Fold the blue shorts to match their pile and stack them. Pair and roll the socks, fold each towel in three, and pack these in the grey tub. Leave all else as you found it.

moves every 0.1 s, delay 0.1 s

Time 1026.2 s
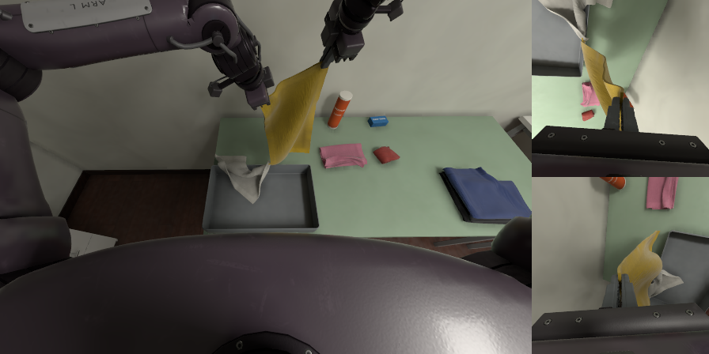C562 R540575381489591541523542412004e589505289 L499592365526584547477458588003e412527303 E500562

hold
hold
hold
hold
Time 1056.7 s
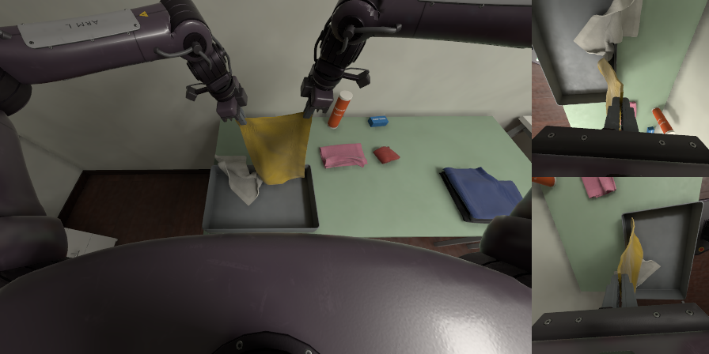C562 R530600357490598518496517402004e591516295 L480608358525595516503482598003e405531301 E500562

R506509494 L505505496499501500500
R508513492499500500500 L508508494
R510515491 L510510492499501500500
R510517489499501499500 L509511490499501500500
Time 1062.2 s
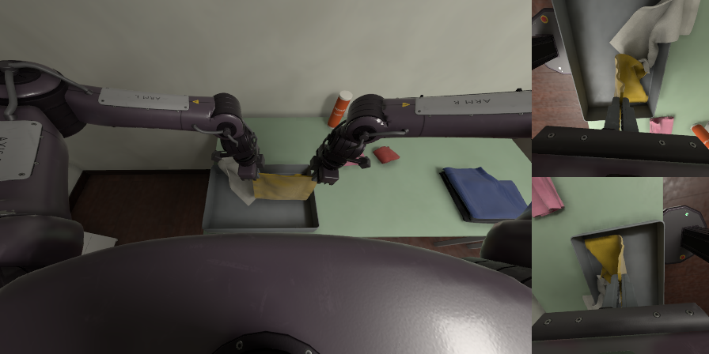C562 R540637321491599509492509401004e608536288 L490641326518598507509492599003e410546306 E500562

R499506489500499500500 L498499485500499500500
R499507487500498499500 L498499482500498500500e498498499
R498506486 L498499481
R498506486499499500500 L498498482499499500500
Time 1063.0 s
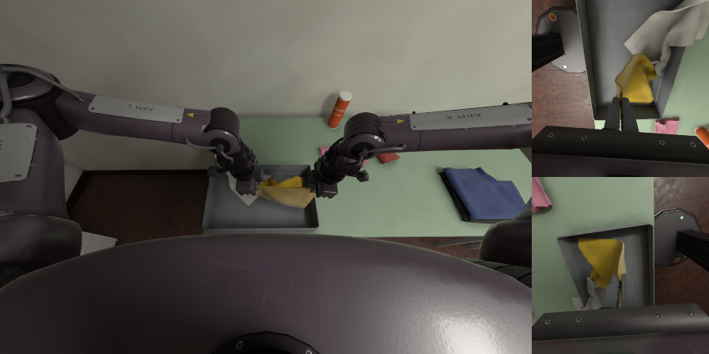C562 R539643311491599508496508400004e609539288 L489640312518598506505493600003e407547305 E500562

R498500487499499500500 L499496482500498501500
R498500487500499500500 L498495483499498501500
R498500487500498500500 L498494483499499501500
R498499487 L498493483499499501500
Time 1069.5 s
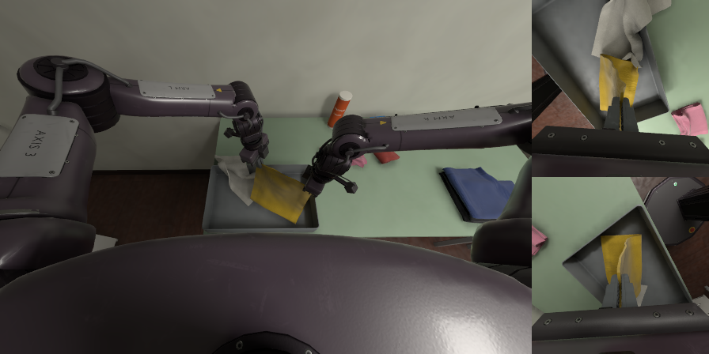C562 R537648317493599509451505413004e605543293 L494648342514599497549496587003e425547311 E500562

R507512511 L507512512501500500500
R506513512 L506513512
R505513512500500499500 L506513511501500500500
R505513511 L506513511
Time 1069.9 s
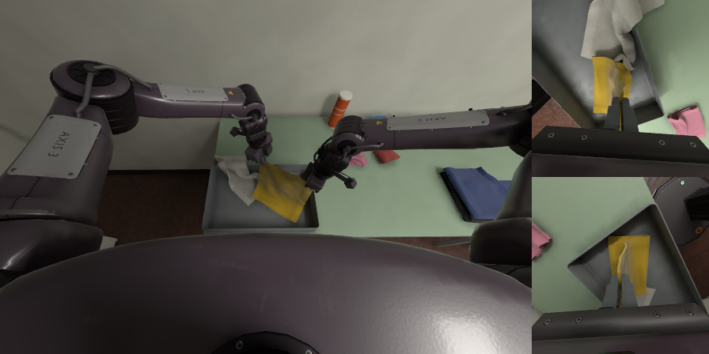C562 R540654323494599510451506413004e604546294 L497654348514599498549495587003e432551312 E500562

R505514511500500499500 L505514511502500501500
R506515511 L505515511
R506514511500500499500 L505514510
R505514510500500498500 L505514509501500500500
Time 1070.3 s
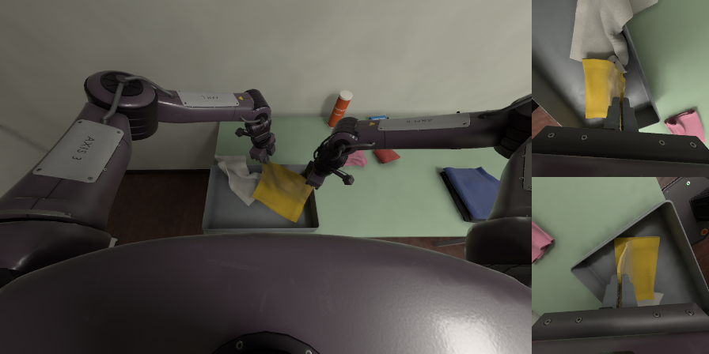C562 R543660329495599509451506413004e602549295 L500660353513599499549494587003e440556312 E500562

R504511507 L504511507502500501500
R502507504 L502507505
R500502502 L500502502
R499500500
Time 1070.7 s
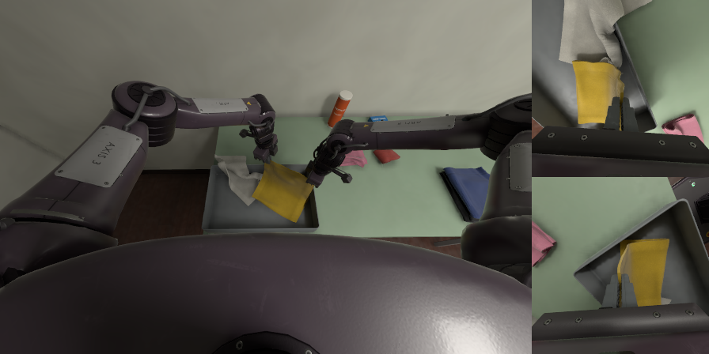C562 R545665332497600509451506413004e600551296 L502665356512599501548493587003e444559312 E500562

hold
hold
hold
hold
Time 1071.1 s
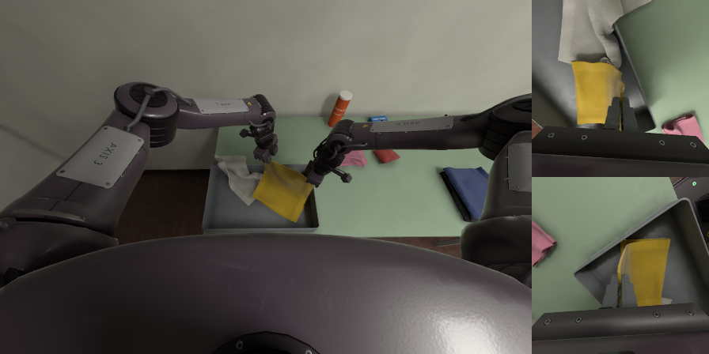C562 R545665332497600509451507413004e600551296 L502665356512599501548493587003e444559312 E500562

hold
hold
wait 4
R501502503501500499500e495499504 L501503503501501499500
R504505507502500498500e492499506 L503506507503501498500
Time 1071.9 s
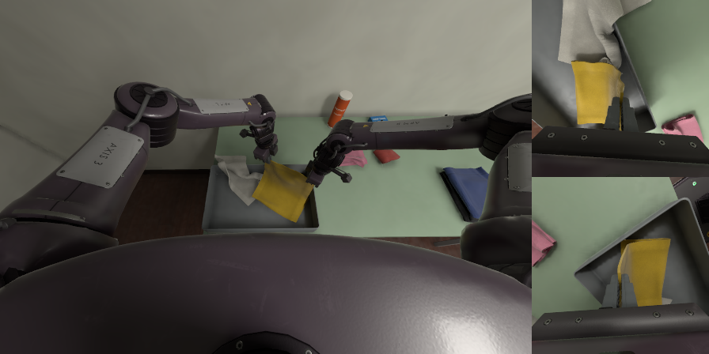C562 R545665332497599510451507413004e599551297 L502665357512599501549493587003e445559312 E500562

R505509510503500497500e491505506 L503509510504500498500
R504512511504500497500e490508506 L503512511504500498500
R503513508503500497500e491511505 L503513508504500499500
R502514503502500498500e493514503 L502514503
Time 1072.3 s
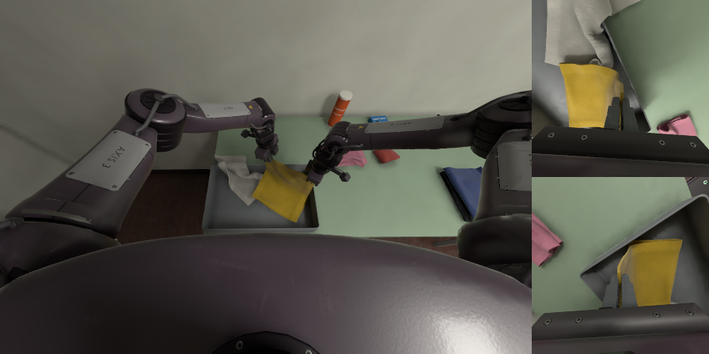C562 R547670337501599514452513413004e596554299 L504671361515599506549488586003e448563311 E500562

R500516499501501498500e495518501 L499515499502500500500
R498516496e493516502 L497516496502500501500
R497516494500500499500e492513503 L496516493
R495514493500500499500 L495515492
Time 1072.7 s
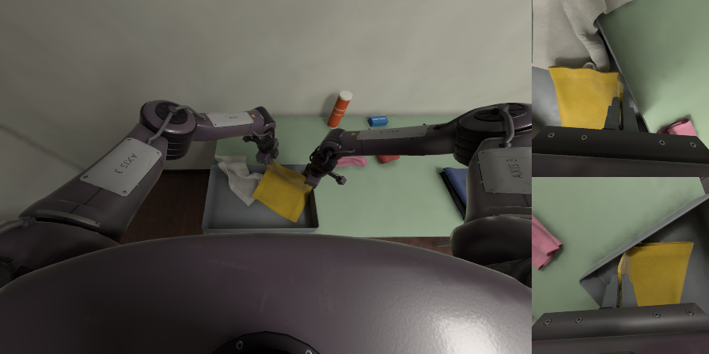C562 R547677337503599515451514414004e594560299 L504678361514599508549486586003e450568309 E500562

R495513491500500499500 L494513491501500500500
R494512490 L494511490
R493511488501500499500 L493510488501500500500
R493509486 L492510485501500500500
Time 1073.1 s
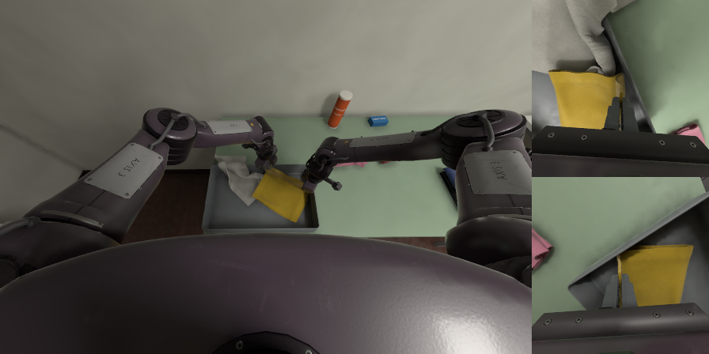C562 R545683333504599514452515414004e592564300 L502683358513599509549485586003e447570309 E500562

R492508484501500499500 L491509484501500499500
R492508484 L491507484501500499500
R493505487502500500500 L492505486501500499500
R495503490 L495503490501500499500
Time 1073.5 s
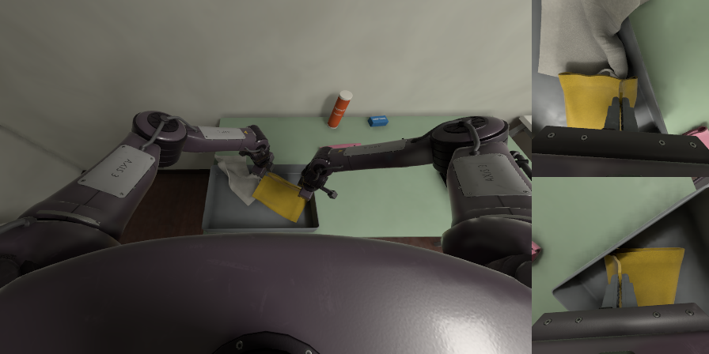C562 R542687327505599516452517414004e591567299 L498687351514598511548484586003e440572309 E500562

R497501494 Le500499500
L499499498
hold
hold
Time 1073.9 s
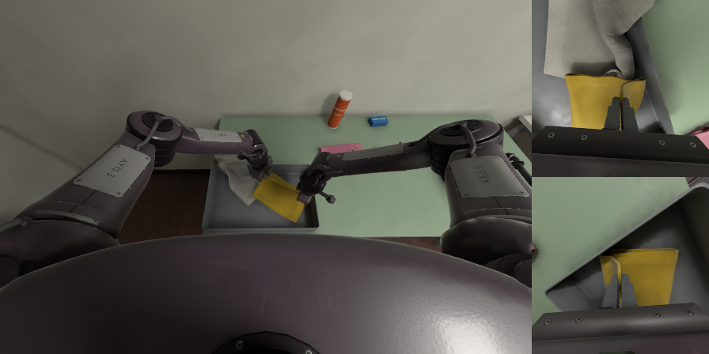C562 R541688326505598517452518414004e591568299 L498688350515598511548483586003e440571309 E500562

hold
hold
hold
hold
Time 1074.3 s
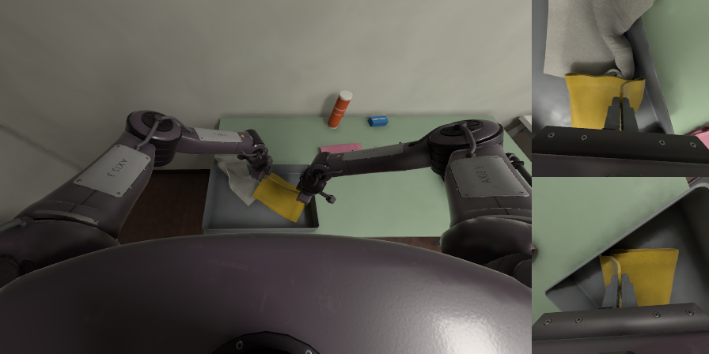C562 R541688326505598517452517414004e591568299 L498688350515598511548483586003e440571309 E500562

hold
R498496497 L497496496501500499500
R496493494501500499500 L496493493
R495491491 L494491491501500499500
R494491489501499499500 L493490489502500500500
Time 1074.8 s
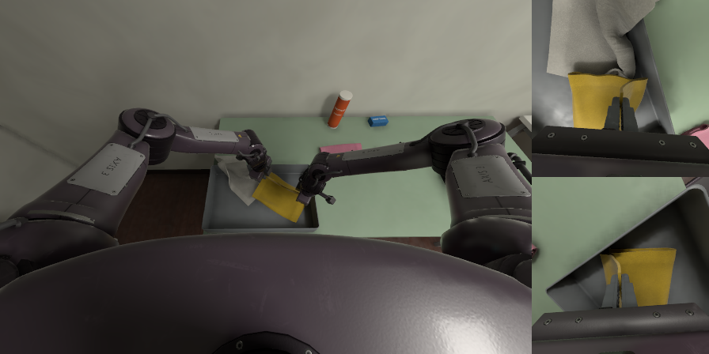C562 R540686323506598518452518414004e591567299 L496686348515598512548482586003e435569309 E500562

R494492489 L494491489
R493495489501500499500 L494494489501500499500
R494497490e492500504 L494497489502500499500
R494499490501500499500 L495499490502500499500
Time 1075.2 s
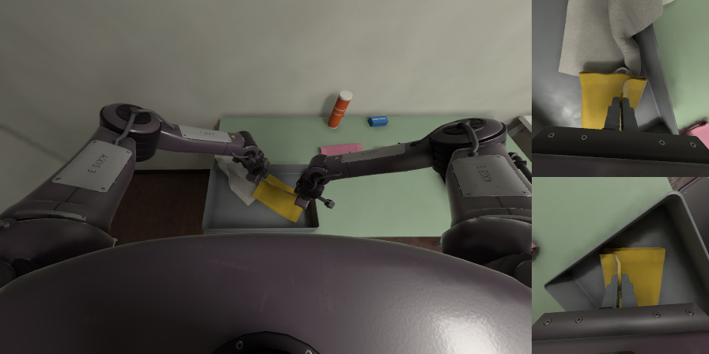C562 R538684319507598519452520414004e591567300 L494683343516598515548479585003e430567309 E500562

R494502490502500499500 L495502491502500499500
R495506489502500499500 L495505491
R496508490502500498500 L495507490502500499500
R495510490502500498500 L496509491
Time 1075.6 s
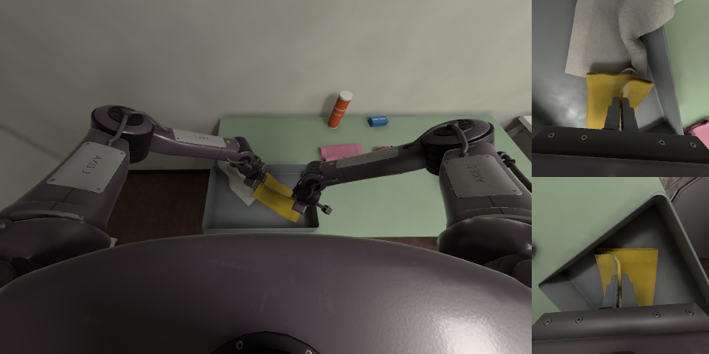C562 R536686315509597522453523415004e588570301 L492685340517597517547476585003e426568308 E500562

R495511490502500499500 L496511492502500499500
R496512491502500500500 L495511493502500499500
R496512492 L496511492502500499500
R497511492e497512496 L497510493502500499500
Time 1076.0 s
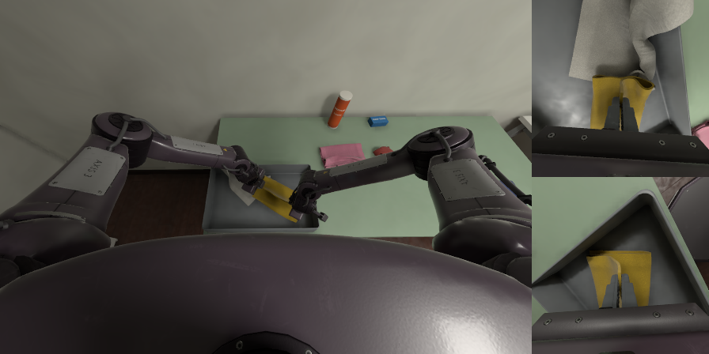C562 R534692312510597524453526416004e585574300 L490691337519596519547474584003e425571307 E500562

R497510493e499513495 L497510494502500499500e496511495
R497511493e498513495 L497511494502500499500e495513494
R497512494 L497511494502500499500e498512495
R497512494 L497511495502500499500
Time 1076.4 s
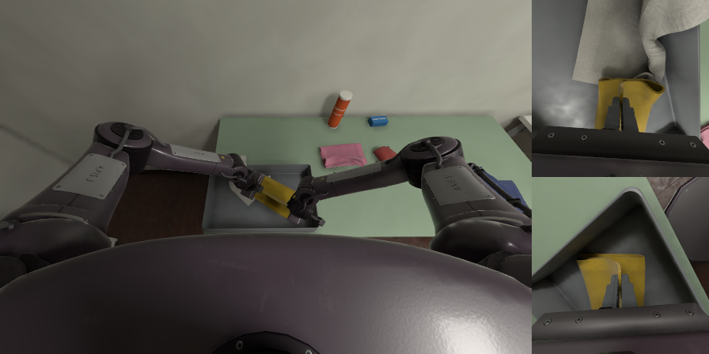C562 R533697309510597524453526416004e585579298 L489695335520596522547471584003e423576305 E500562

R497512494 L497512495502500500500
R497512495499500500500 L498512496502500500500
R499510497 L499509497502500500500
R499507497499500501500 L499506497e499509495
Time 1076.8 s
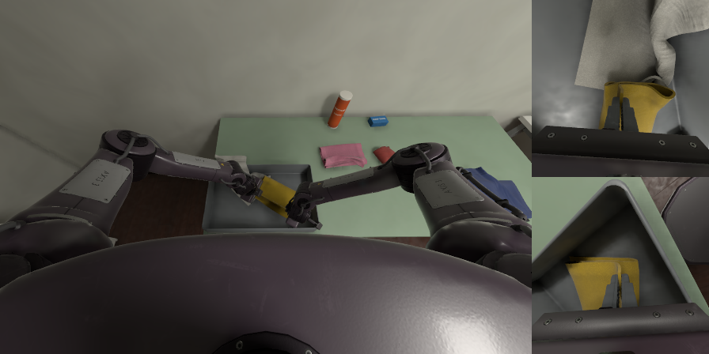C562 R532702308510597523453525415004e582583298 L489701333520595524547469583003e424579304 E500562

R499503498 L499503498
hold
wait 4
R501499500 L501499499
hold
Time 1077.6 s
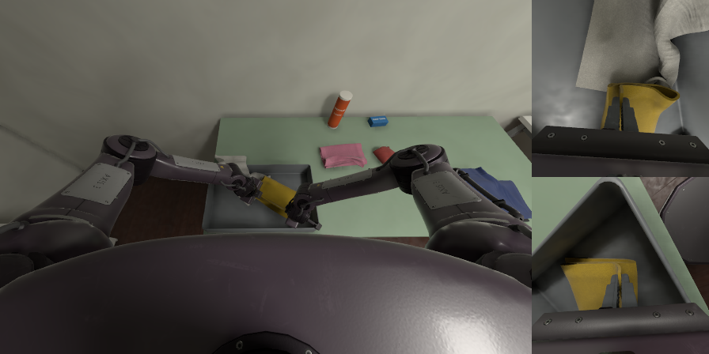C562 R531703307509597522453524415004e582583297 L488702333520595524547469583003e423581303 E500562

hold
hold
R499500498499500501522 L499500499499500500523
R499500498498500501500 L499501499498500501500
R499501498496500502500 L499502498497499502500
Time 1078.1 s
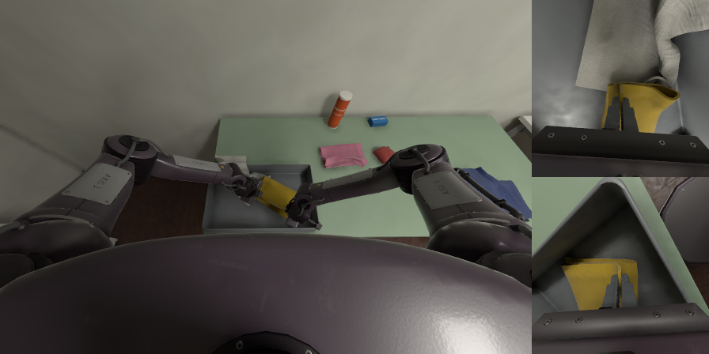C562 R532703307508597521453523415004e583583297 L488702333519595523547470583003e424581303 E500562

R498501497495500503500 L499502497497499502500
R499500497496500503500 L499501498498500501500
R499500498497500502500 L500500498498500501500
L500500498
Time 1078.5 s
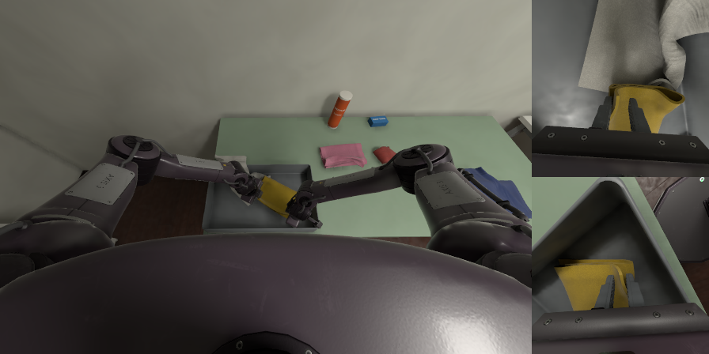C562 R531704306504599515452515414026e584582297 L488703332517597520547475585026e425582303 E500562

hold
hold
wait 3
R500500498499500501500 L499500498
R498500496497500502500 L498501496498500501500
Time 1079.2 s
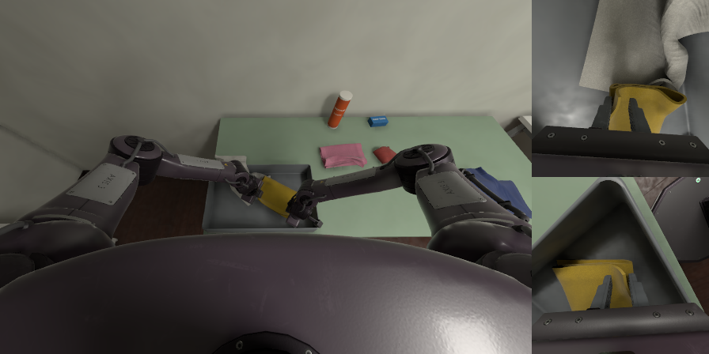C562 R531704306504599514452514413026e584582297 L488703332516597519547476585026e426582303 E500562

R498500495496500502500 L497501494497501501500
R497500494496500502500 L497501494497501501500
R497499494496500502500 L496501494498500502500
R497499494496500503500 L496501493498500502500
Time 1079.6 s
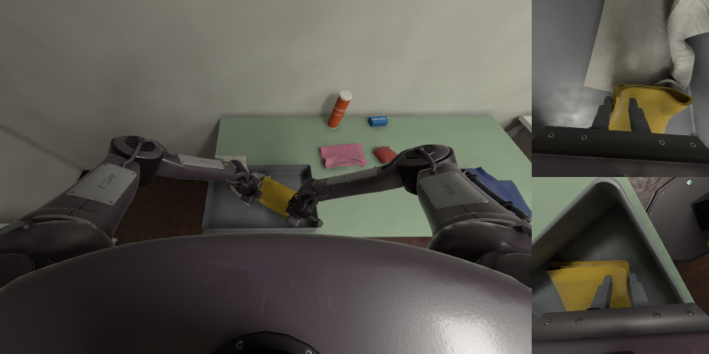C562 R530704304501600508451508413026e585582297 L487704330515598515548480585026e426582303 E500562

R497500494496500502500 L496500493497500502500
R497500494497500502500 L497500493497500501500
R497499494497500502500 L497499494497500501500
R498499494 L496499493497500502500
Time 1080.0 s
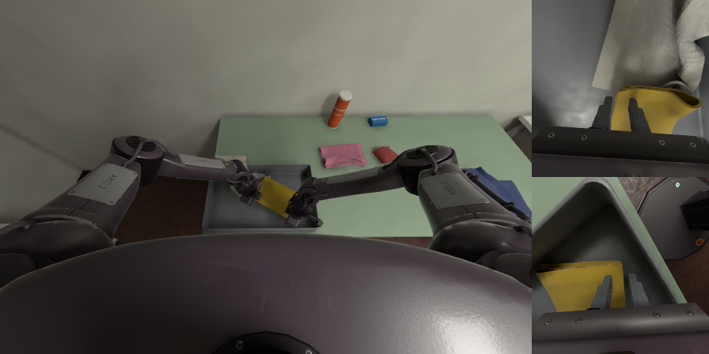C562 R529704302497600503451501413026e586582296 L485704328512599511548484586026e426582303 E500562

R497498494498500501500 L497499494
R497498494 L497499493498500501500
R498497495499500500500 L496498494498500501500
R498496495499500500500 L497496495498500501500
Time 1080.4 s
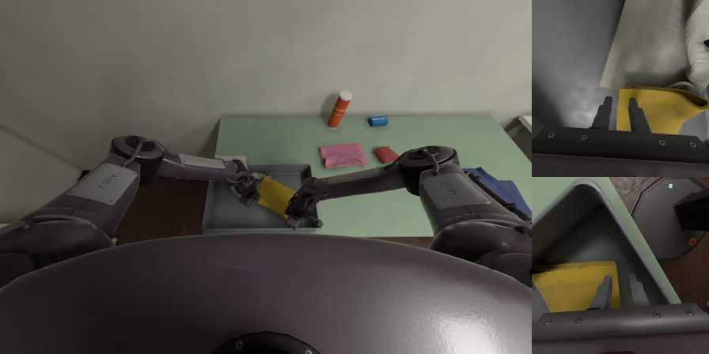C562 R528704300496600500451498413026e586582296 L484704325510599507548488587026e426582303 E500562

R498496496499500501500 L497496494498500501500
R498496496 L497496494498500501500
R498495496 L497496495
R498495496 L498497496499500501500
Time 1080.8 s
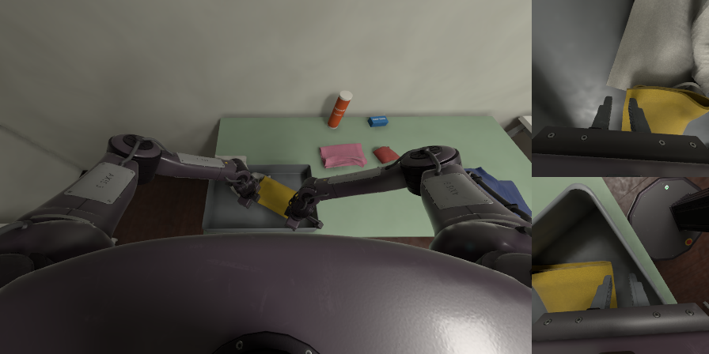C562 R527702299495600499451497413026e587582296 L483703323509600505549492587026e425581303 E500562

L499498497
hold
hold
R499499499e497497503 L500499499
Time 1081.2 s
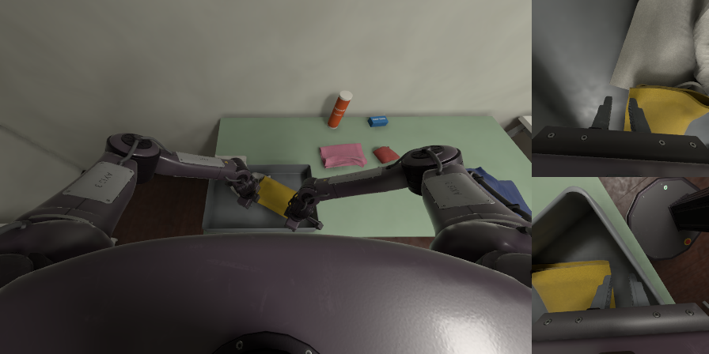C562 R527701298495600499451497413026e587582296 L483702323508600504549493587026e425581303 E500562

R500493500 L500493500
R501485501501500500500 L501485501499500499500
R502478502502500500500 L501476502498500499500e496485506
R501473503502500500500 L502471503
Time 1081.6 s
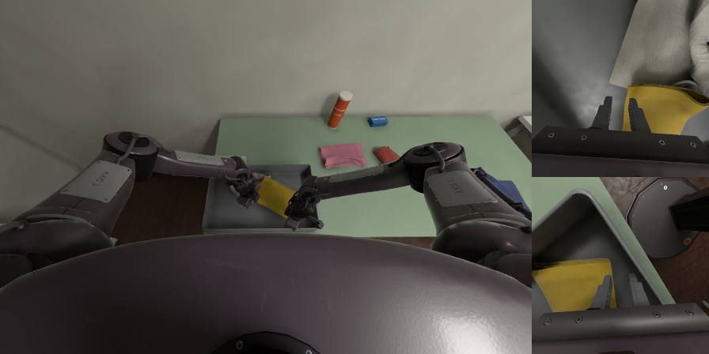C562 R527697298495600500451497413026e589578297 L483698323509600503548493587026e424577305 E500562

R502470504502500500500 L502469502498500499500
R502470504502500500500 L502469502
R501471503502500500500e507483503 L502469503498500499500
R501472503503500499500 L502471503
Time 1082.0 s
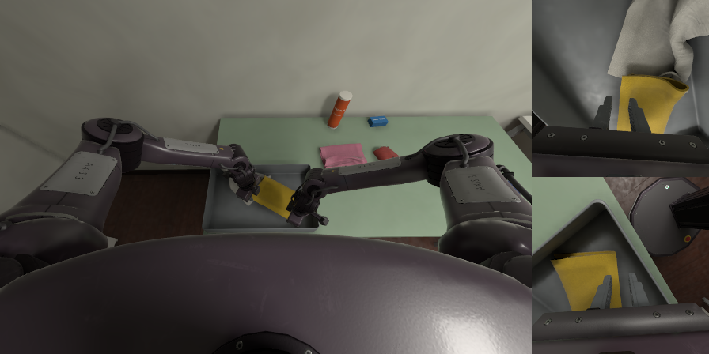C562 R528684301495600503451500413026e594571297 L484684325510599501548495587026e419569306 E500562

R501477502 L501476502498500500500
R501484501501500500500 L500484501
R501492500 L501492500
L500497499
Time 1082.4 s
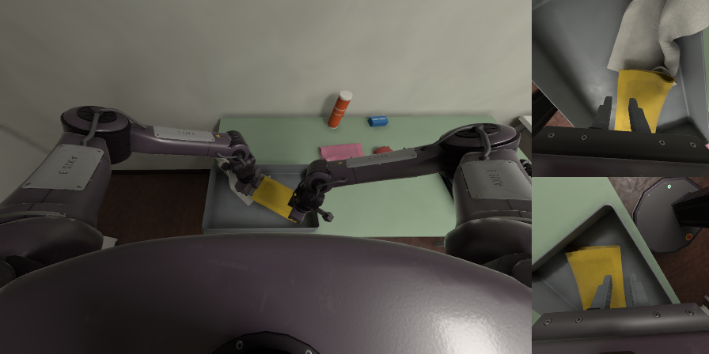C562 R528675302495600506452503413026e596567297 L485675326510599498548497587026e418565307 E500562

hold
hold
L499500499500500499500
hold
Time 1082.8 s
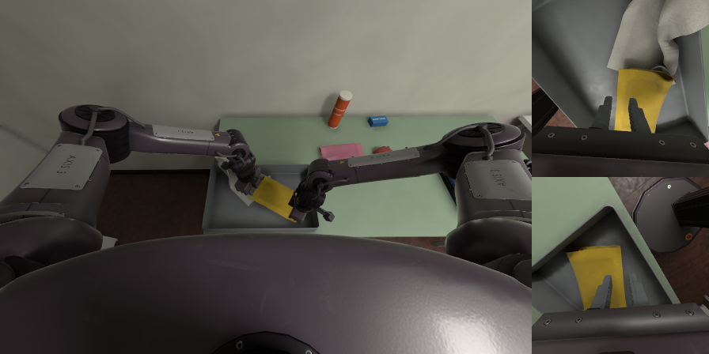C562 R528675302495600506452503413026e596567297 L485675326510599498549497587026e418565307 E500562

R499500499 L500499499
hold
hold
hold
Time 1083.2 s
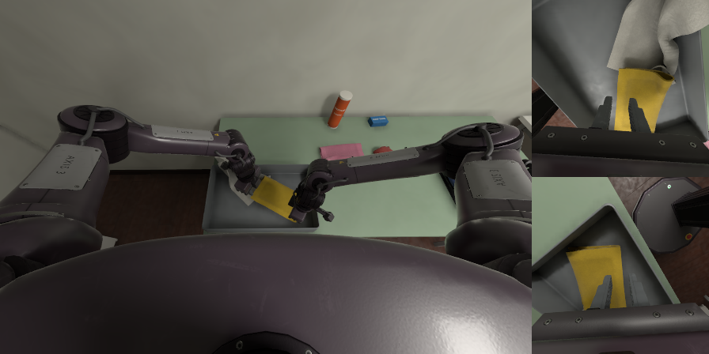C562 R528675302495600506452503413026e596567297 L485675326511599498549496587026e418565307 E500562

R501502505500500500540 L505502504500500501540
R503506513500500500540 L511506510500500502540
R505510519499500500540 L517510514500501502540
R506513523499500500540 L519512517500500502540e535507506
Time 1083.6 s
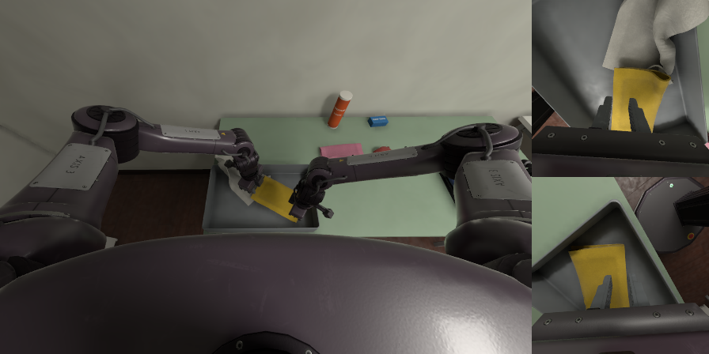C562 R530678307495600505452502413031e595568297 L489678330509600498549498587028e425568309 E500562

R505515523499500500539 L519514516500500502540
R505516520 L517515515500500502527
R504517517 L514516512500500502500
R503518514500501500500e489507504 L511517510
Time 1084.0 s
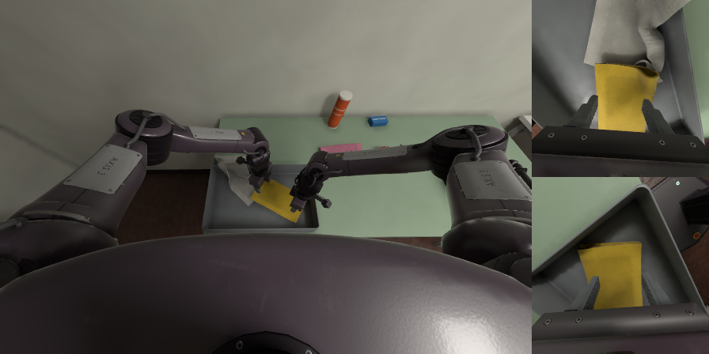C562 R532686316495600504451501413066e592570298 L497685337506600497549500587070e440572309 E500562

R502519511 L509518508501500501500
R501519509500500500500 L506519506
R500520504 L504520504
R500521502 L501520501500500500500
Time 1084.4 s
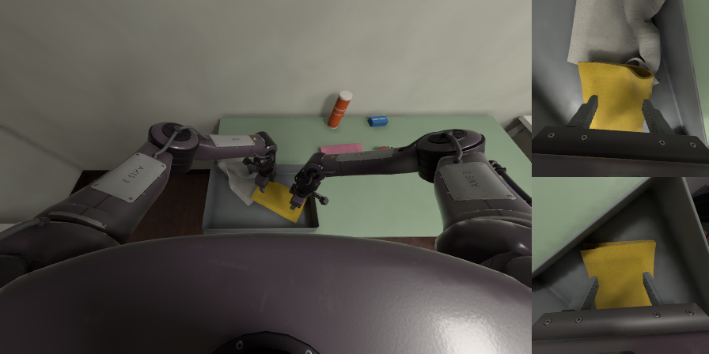C562 R533695321495600503451500413070e588574299 L500694340505600497549500587070e450578306 E500562

R500523500 L500522499
R500523499 L499523499
R499519499 L499519499
R499513499 L499513498
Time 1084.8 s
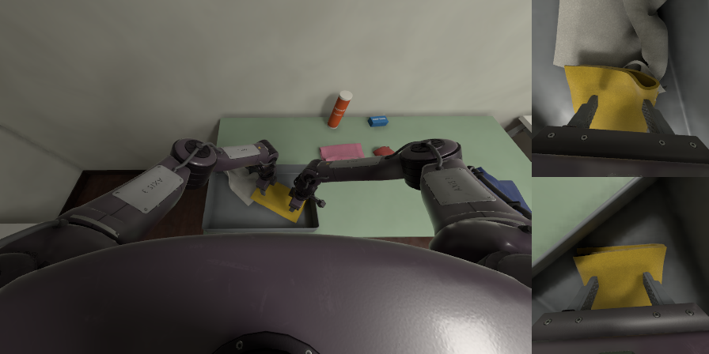C562 R533705321495600503451500413070e584581298 L500704341504600497549501587070e458585300 E500562

R499506499 L499506498
hold
hold
hold
hold
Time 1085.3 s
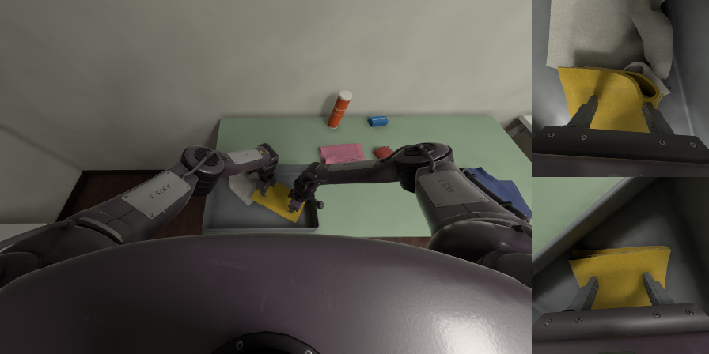C562 R533706321495600503451500413070e583582298 L500706341505600497549500587070e460587299 E500562

L498498498
R499498500 L497498497
Re495498504 L497498497
hold
hold
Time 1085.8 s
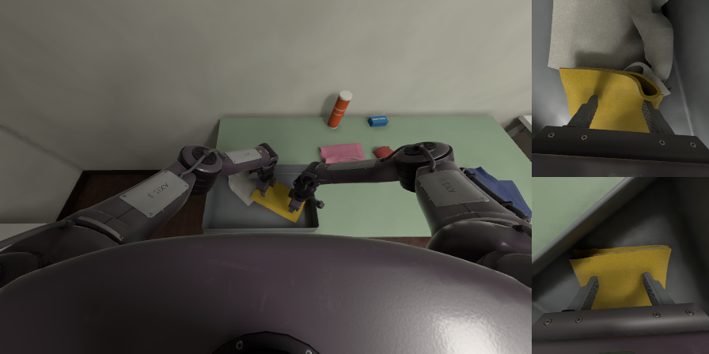C562 R533706321495600503451501413070e582581298 L500705341505600497549500587070e459586300 E500562

hold
R500500499 L499499498
R500501499 L499500498
R499501499 L498501498
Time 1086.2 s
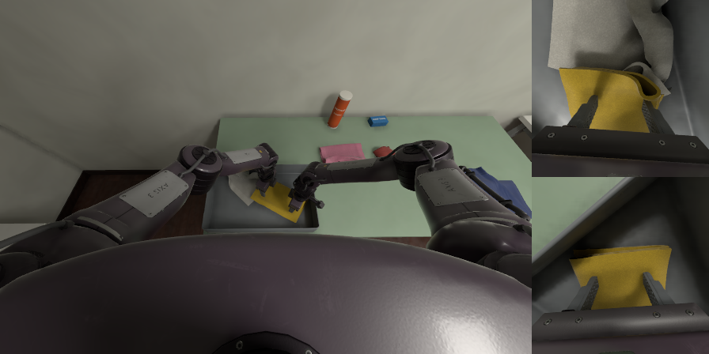C562 R533706321495600503451500413070e582581298 L500706341504600497549500587070e459587299 E500562

R499501499 L498502498
R499501499 L499502498
L499501498
L499501498
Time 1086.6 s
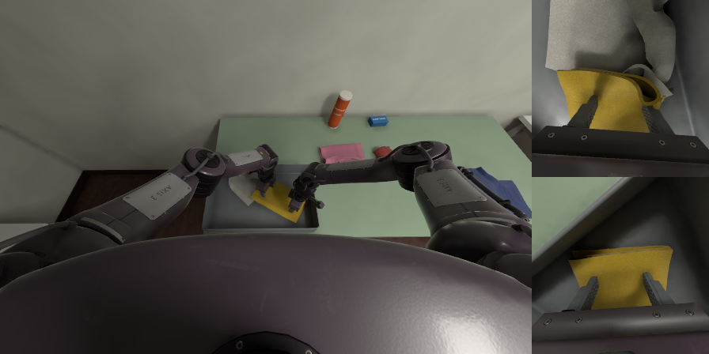C562 R533707321495600503451500413070e582581298 L500707341505600497549500587070e461588298 E500562

L498501498
L499501497
R499500499
L499500497
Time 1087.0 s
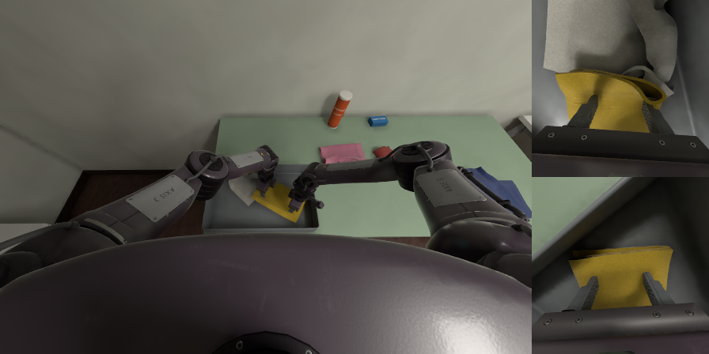C562 R533707321495600503451500413070e582582298 L500708341504600497549500587070e462589297 E500562

L498501498
hold
hold
hold
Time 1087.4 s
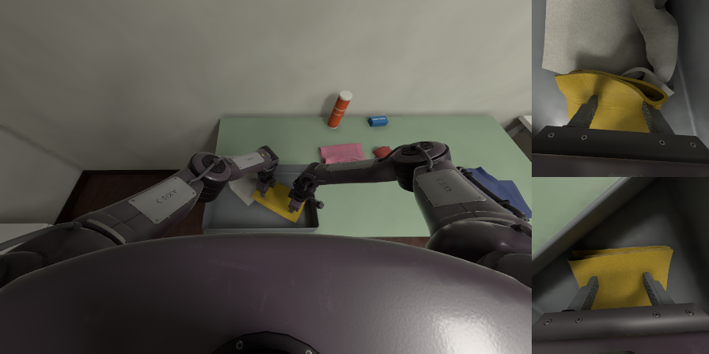C562 R533707321495600503451500413070e582582298 L500708341504600497549500587070e463589296 E500562

hold
hold
hold
R499500499
hold
L498500497
hold
R500500499
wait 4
R499500498499498500500 L498500495500498500500
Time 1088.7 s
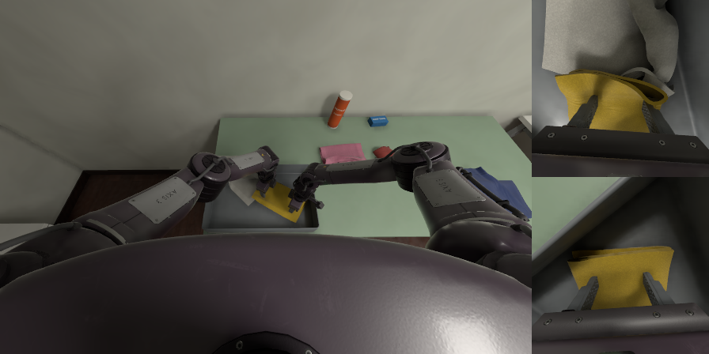C562 R533708321495600503451500413070e582582298 L500708341504600497549500587070e463589296 E500562

R500500497499497499500 L497500492500497500500
R500500497500496499500 L497500490500496500500
R500500496500496500500 L496500489500495500500
R501500495500496500500 L496500489500495500500
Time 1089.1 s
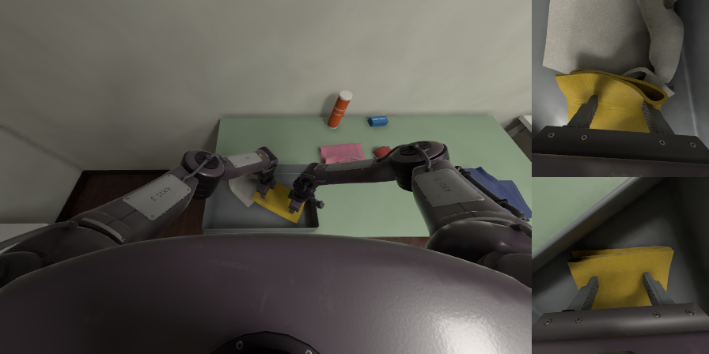C562 R533708320495600502456500410070e581582298 L500708338504600498544500590070e458589298 E500562

R502501495500495500500 L497500489500496500500
R501501496500495500500 L498501489500496500500
R501501496500496500500 L497501489500495500500
R501502496500496500500 L498501489500495500500
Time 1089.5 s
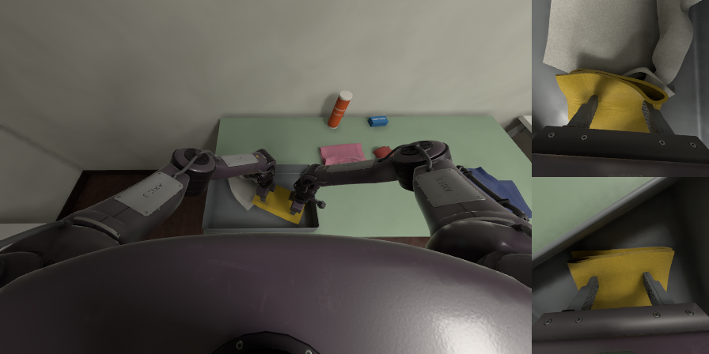C562 R534708319495600502462500407070e582581299 L499708335504600498538500592069e453588300 E500562

R501502497500496500500 L498501490500496500500
R501501497500497500500 L498501491500497499500
L498501494
L498501497500499500500
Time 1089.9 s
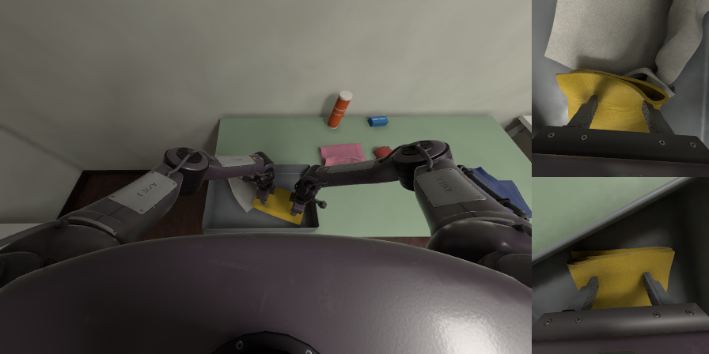C562 R534708318495600502466500406070e582581299 L499708332505600499534499594069e450589300 E500562

hold
L499501497
hold
R500501498500499499500 L499501496499499500500
R501501497500498499500 L499501495499498500500
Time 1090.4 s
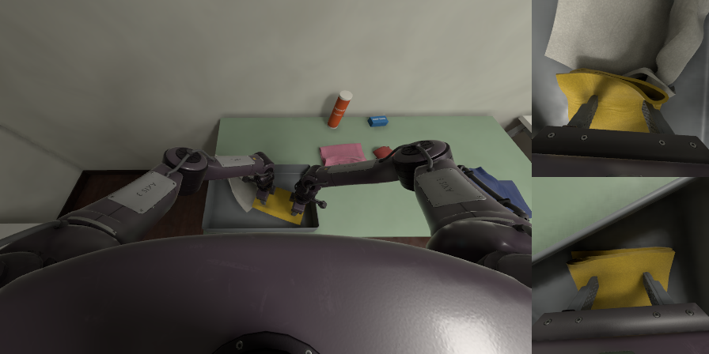C562 R534708318495600502466500406070e582581299 L499708332505600499534500594069e450589300 E500562

R502501496499496500500 L499502492500497500500
R502501496499495500500 L499502489500495500500
R502501495500495500500 L499501488499495500500
R502501495500495500500 L498501488499495500500
